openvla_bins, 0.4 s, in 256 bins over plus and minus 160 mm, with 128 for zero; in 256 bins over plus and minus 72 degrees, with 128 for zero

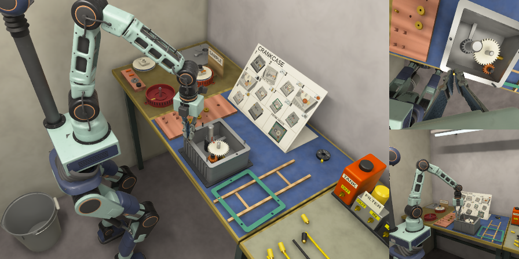R -20 16 1317, 1 72 70, 90 30 -31, 6. Base. Camera 1061, 0 -72 -70

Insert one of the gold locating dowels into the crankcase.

128 132 133 128 128 128 0 128 128 128
